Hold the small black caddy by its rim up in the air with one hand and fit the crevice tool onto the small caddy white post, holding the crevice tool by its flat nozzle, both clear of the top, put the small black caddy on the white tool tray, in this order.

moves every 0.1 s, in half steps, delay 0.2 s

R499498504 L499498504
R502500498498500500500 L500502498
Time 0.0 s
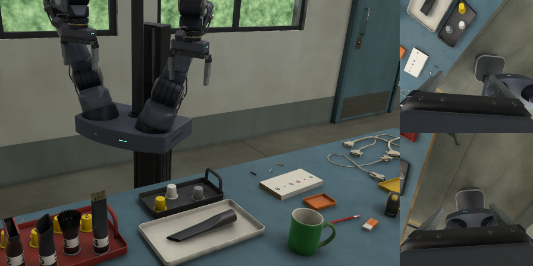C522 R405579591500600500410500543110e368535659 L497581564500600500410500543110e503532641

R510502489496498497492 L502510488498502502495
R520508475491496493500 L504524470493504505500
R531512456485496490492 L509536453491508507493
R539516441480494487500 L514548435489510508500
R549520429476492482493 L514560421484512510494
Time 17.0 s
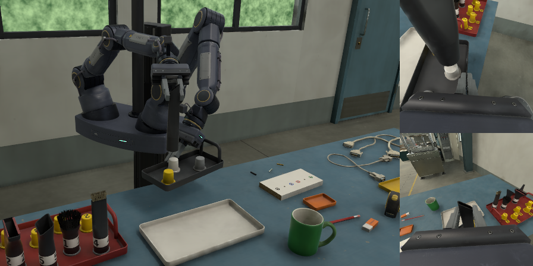C522 R488583524518541411402500480029e427560637 L484638533452573451430501571002e512540619

hold
hold
R499502504
R500508502 L499498504498498500500
R502518502502500498500
R500524502
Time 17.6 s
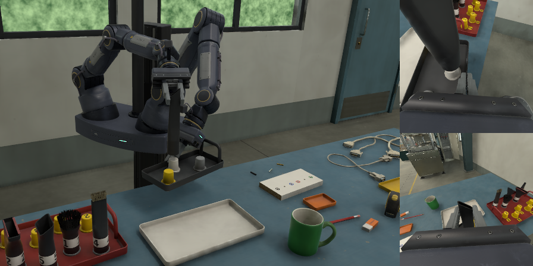C522 R488585524518541411402501480029e428560637 L484638533451573451430501571002e512540619

R500526502
R500528502 L499496504498502500500
R499526504500494500500 L501496504498504500500
R499524504500488500500 L501498504498508500500
R499518504500484500500 L503500505496512497500
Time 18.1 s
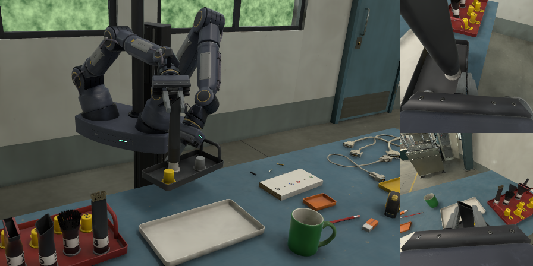C522 R489592524518542411402502480029e429561637 L484638534452572451429501571002e512540619

R499518504500482500500 L503498505494514497500
R500516502500480500500 L504496503494516497500
R500518502500480500500 L504494503496518497500
R500514502500478500500 L506494503496518499500
R501512504500476502500 L503492505496518499500
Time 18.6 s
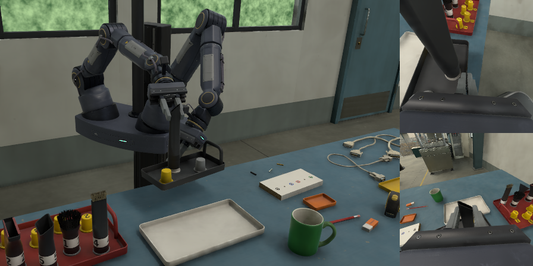C522 R489597524532542415406502466029e423558635 L485639534447572455438503578002e513542617

R499512504500476502500 L504492503494518499500
R499514504502476502500 L506492503494520499500
R501514504502476500500 L506490503496520499500
R501514504502476502500 L506490503496520499500
R499514504502476502500 L504492503496520501500
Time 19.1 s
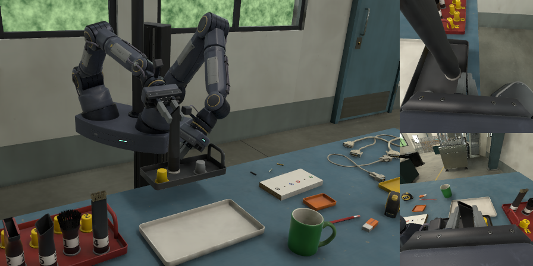C522 R489598524547541422414501449029e411558628 L486639534441572463450504587002e516544614

R499512504502476500500 L506492503496518501500
R499512504502476500500 L506492503496518501500
R499510506502476502500 L506492503496520499500
R499512504502480502500 L504492503496516501500
R499510504502484502500 L504492503496510501500
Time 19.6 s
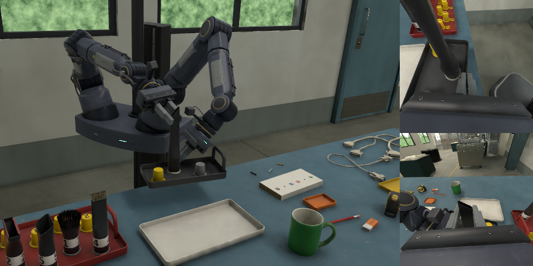C522 R490599524564541434428501431029e397567617 L488639535435572475467504594002e518547611

R499506504 L501492504496506501500
R497502504 L501492504498504500500
R497498504 L502492502500502500500
R497494504 L502492502502502500500
R497492504 L501494504502502500500
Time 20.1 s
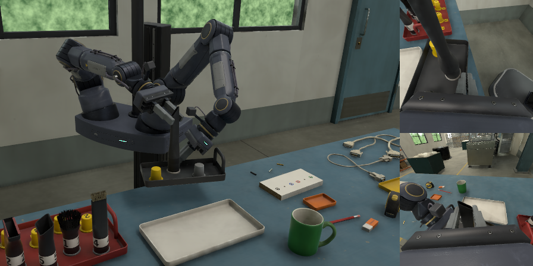C522 R490599524570541441435501424029e392573613 L488639535434572481475503597002e519549609

R499490504 L501496504502500500500
R499490504
hold
hold
R497496504
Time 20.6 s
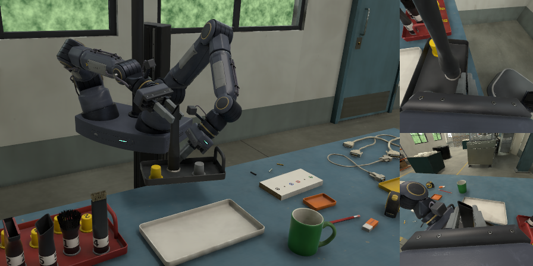C522 R490598524570542442436501424029e393573613 L488637535433572482476501597002e519549609

R497500504500498500521
hold
hold
hold
R499500504500500500500
hold
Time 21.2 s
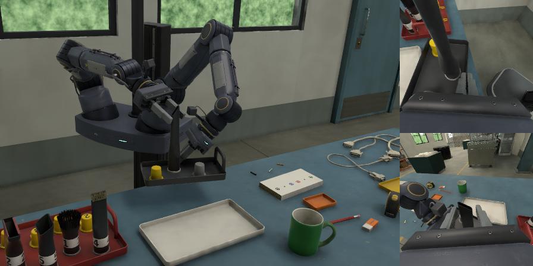C522 R490598524570541442436501423044e392574613 L489638535433572483476501597002e519549609

R497498506
R490494511
R481488517
R467480529 L500496500
R458476536 L501498492
R465476533 L506502471498494500500
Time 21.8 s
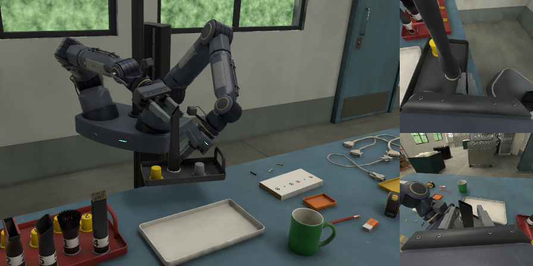C522 R488597526570542442436501423050e390571614 L489638535433572483476501597002e519549609

R476484523 L514506446498490500500
R488490512 L522512420500486500500
R495496505 L525514403500482500500
L526514397498480500500
R501498504 L528512395498478500500
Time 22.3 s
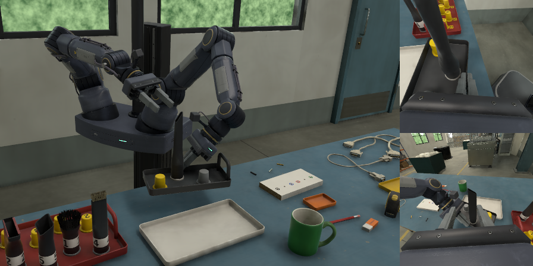C522 R480592532570541442436501423050e381564619 L492640523434572479469500595002e521555601

R501498504 L527514399498480500500
L524516405496482499500
L519520426498484500500
L511524451498490500500
L508522477498494500500
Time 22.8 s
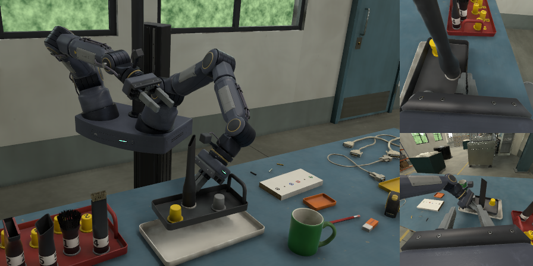C522 R481592532570542442436501423050e381564619 L499645495439572467453500588002e520572585

L503514492
L500506500
R499498504
hold
hold
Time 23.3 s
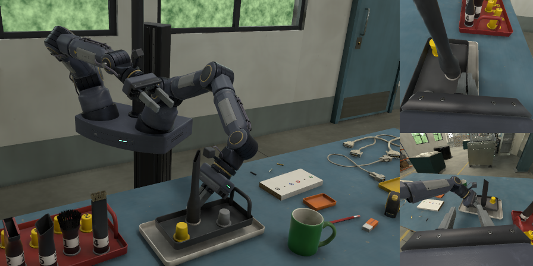C522 R481592532570542442436501423050e381564619 L501651487441572464448500586002e520580580

L499498504
L499502504
L499510504498500500500
L499516504
L499516504496502499500
L497516504
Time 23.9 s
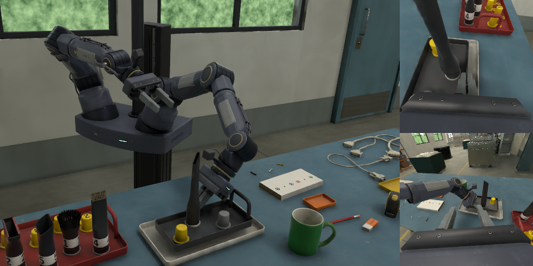C522 R481592533570542442436501423050e381564619 L501653488441572464448500586002e520580580

L499512504
L499506504
hold
hold
hold
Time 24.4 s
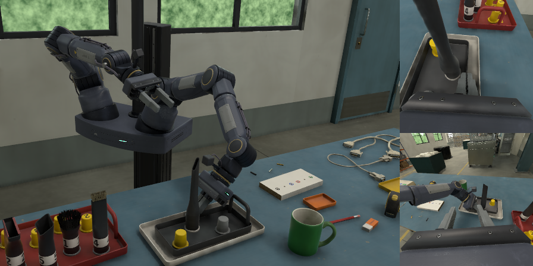C522 R481592532570542442436501423050e381564619 L501657488440572464449501586002e521582580

L500498502500500500510
L500498502500500500508
hold
hold
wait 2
L500494502
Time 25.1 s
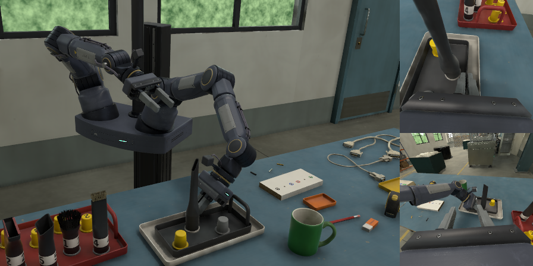C522 R481592532570542442436501423050e381564619 L501657488441572464449501586005e520583579

L501490504
L505480507
L509468509
L510458514500500500505
L513452524
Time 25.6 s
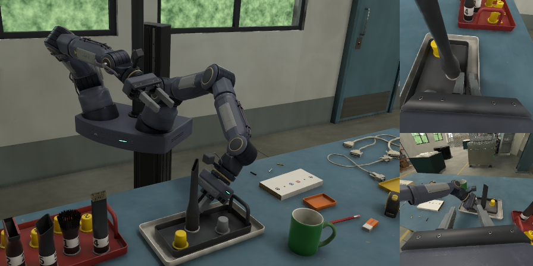C522 R481592532570542442436501423050e381564619 L502655488441572464449501586010e521581580

L512444540500500500516
L512438554
L511436562500500500521
L509440562
L508452552500500500503
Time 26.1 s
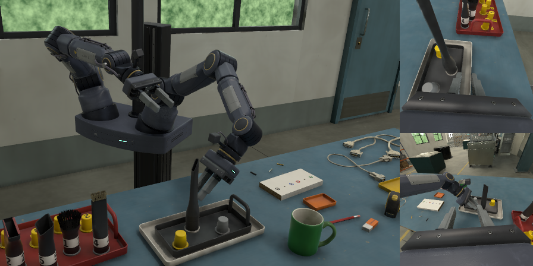C522 R481592532570542442436501423050e381564619 L505642497441572464449501586026e522569589

L505466537
L501480520
hold
L499498504
hold
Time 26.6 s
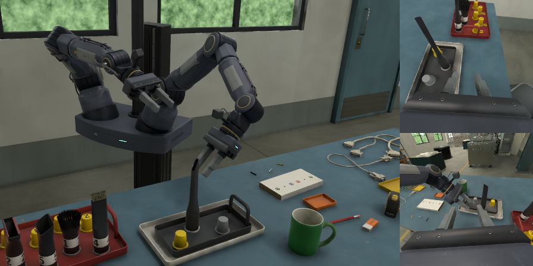C522 R481592533570542442436501423050e381564619 L507631508441572463448501586040e522558599

hold
hold
hold
hold
hold
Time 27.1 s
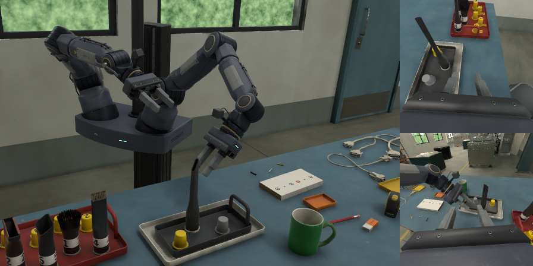C522 R481592533570542442436501423050e381564619 L507631508441572464449501586040e522558599

hold
hold
hold
hold
hold
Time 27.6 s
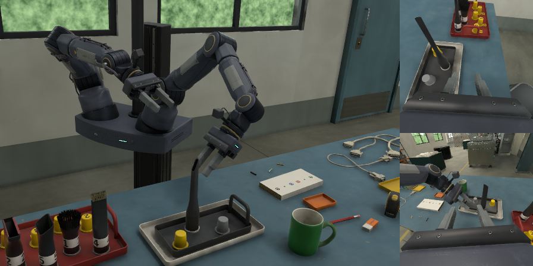C522 R481592533570542442436501423050e381564619 L507631508441572464449501586040e522558599

done
